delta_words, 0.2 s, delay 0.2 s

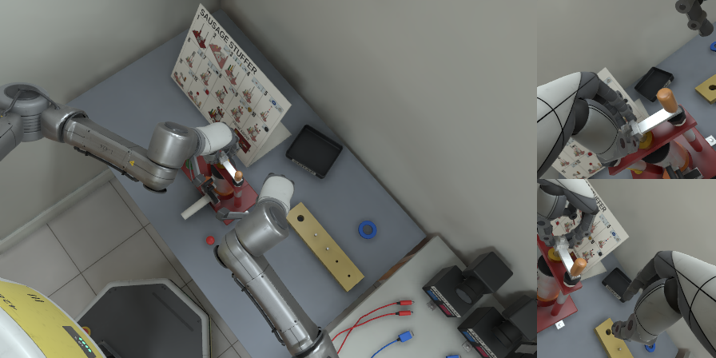R 68 1011 273, 0 100 0, 36 0 93, 22, tips 14 24 135, 16 77 136, 7 47 80, -11 44 71. L -47 1053 400, 0 100 0, -79 0 -61, 18, tips 16 -33 134, 25 -67 136, 7 -67 135, -11 -44 69. Base. Camera 1340, 6 95 31, 100 -7 0

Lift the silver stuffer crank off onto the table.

R right 0 tipaway 0 close 1t500500500i500500500m500500501r500499500 L right 1 up 25 close 16t504467486i497519493m499515493r500500496 B500500500
